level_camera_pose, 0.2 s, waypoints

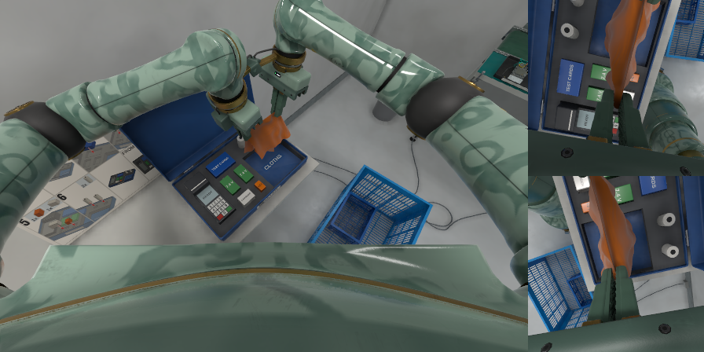R 33 407 400, -12 98 -12, -70 0 71, 3. L -48 405 323, 12 99 12, 71 0 -70, 8. Base. Head 0 63. Camera 671, 0 89 45, 100 0 0
R508602350488598488430500571003 L488601331512599512571500430008 B500500500 E500500

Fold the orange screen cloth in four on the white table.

R509597350488599488429500571005 L488597331511599513571501430005
